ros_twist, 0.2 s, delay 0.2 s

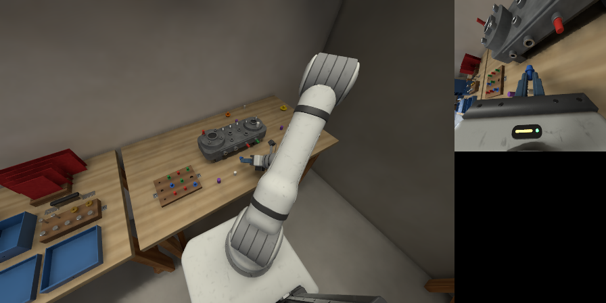R 405 -179 70, 71 47 -52, 4 -77 -64, 10. Base. Head -26 49. Camera -7 115 725, 59 -28 -76, -44 -90 0

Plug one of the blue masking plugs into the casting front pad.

twist: {linear: {x: 0.006, y: -0.001, z: -0.001}, angular: {x: 0.01, y: -0.02, z: -0.01}}
gripper: {position: 0.000}
cmd_vel: {linear: {x: 0.000, y: 0.000}, angular: {z: 0.00}}
head: {pan: 0.00, tilt: 0.00}
